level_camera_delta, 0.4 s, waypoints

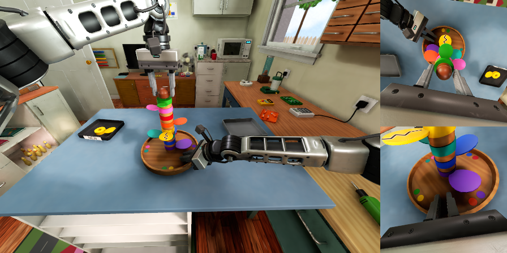R -23 399 342, -69 62 37, 47 0 88, 15. L -87 152 402, 0 100 0, -99 0 11, 48. Base. Head 8 36. Camera 430, 0 59 81, 100 0 0

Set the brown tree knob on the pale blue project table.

R502513499498500497500 L500502502499526500483
